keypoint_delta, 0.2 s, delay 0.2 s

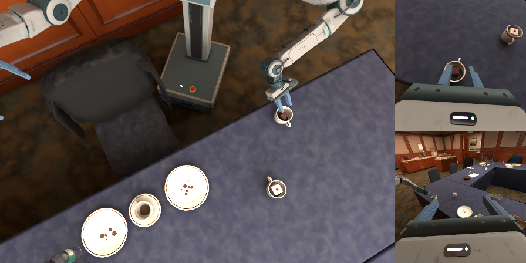R -475 569 247, 90 22 -37, -38 -3 -93, 110. L 387 1030 391, 45 72 -53, -76 0 -65, 38. Camera 1929, -1 97 26, 100 1 0

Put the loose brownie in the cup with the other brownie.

R500500500501500501501500501 L476469506500499499499499499
